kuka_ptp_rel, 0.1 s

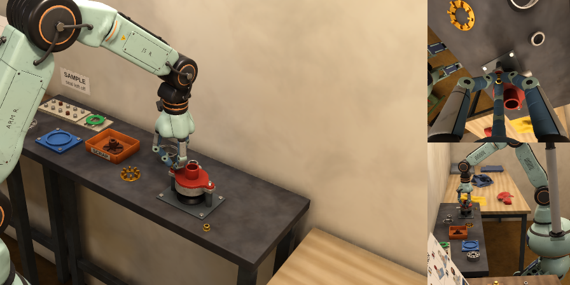R joints 1 15 102 0 53 45, 453 -9 91, 0 0 -100, 70 -72 0, 8, tips 0 -11 146, 10 6 146, -11 6 146. Torso joints 232. Base. Camera -273 -872 855, 60 60 -53, 73 -68 5

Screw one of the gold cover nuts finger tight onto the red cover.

PTP_REL {A1 0.06, A2 0.18, A3 -0.28, A4 0.16, A5 0.29, A6 11.82}
GRIP(0.0)
